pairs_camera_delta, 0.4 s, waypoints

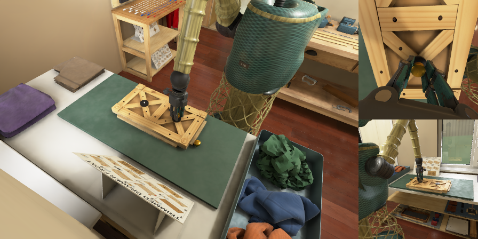R -12 -29 994, -7 65 75, 73 -48 48, 29. Base. Camera 825, 7 -65 -76

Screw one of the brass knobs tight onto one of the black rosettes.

position x=+0 y=+0 z=+2 rotation rx=+0.3 ry=+0.0 rz=-0.6 grip=+11 | base forward=+0 left=+0 turn_left=+0.0
